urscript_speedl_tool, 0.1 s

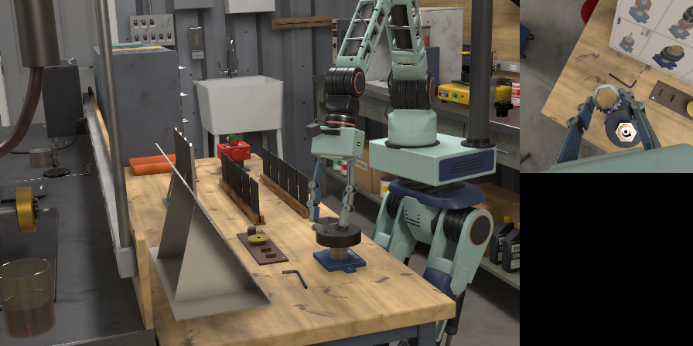R 124 438 1355, -17 95 -28, -85 0 53, 56. Base. Camera 1419, -1 24 97, 100 5 0

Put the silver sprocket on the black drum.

speedl(in_tool([-0.202, 0.063, -0.095, -0.11, 0.00, 0.36]), a=5)
rq_move(170)
set_base([0.000, 0.000, 0.00])
